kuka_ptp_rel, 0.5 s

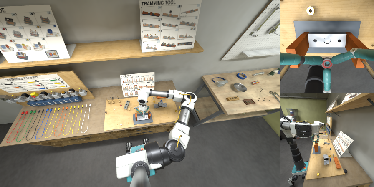R joints 88 46 -93 114 -87 89 12, 374 -117 140, -14 1 -99, -56 -82 8, 17, tips 0 -15 166, 14 7 166, -12 7 166. Torso joints 436. Base. Camera 50 -22 1087, 53 -11 -84, -21 -98 0

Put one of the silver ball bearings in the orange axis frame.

PTP_REL {A1 -5.28, A2 -0.96, A3 -3.76, A4 -2.59, A5 -6.09, A6 -5.60, A7 -1.10}
GRIP(2.4)
SET_torso({t1 1.2})
